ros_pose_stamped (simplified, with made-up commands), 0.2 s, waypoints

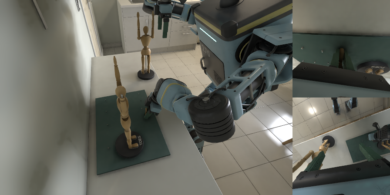R 349 -111 371, 0 0 -100, 0 100 0, 110. L 465 146 27, 41 -3 -91, 9 100 0, 14. Base. Camera 530 634 629, -9 -72 -69, -99 13 0
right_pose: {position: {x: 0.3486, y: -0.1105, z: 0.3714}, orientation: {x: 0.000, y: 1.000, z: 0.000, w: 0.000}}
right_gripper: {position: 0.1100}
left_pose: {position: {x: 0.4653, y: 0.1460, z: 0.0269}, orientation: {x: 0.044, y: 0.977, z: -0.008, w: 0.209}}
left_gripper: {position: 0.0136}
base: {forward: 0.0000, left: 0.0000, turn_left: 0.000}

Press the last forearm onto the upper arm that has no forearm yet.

left_pose: {position: {x: 0.4654, y: 0.1470, z: 0.0499}, orientation: {x: 0.044, y: 0.977, z: -0.008, w: 0.208}}
left_gripper: {position: 0.0000}
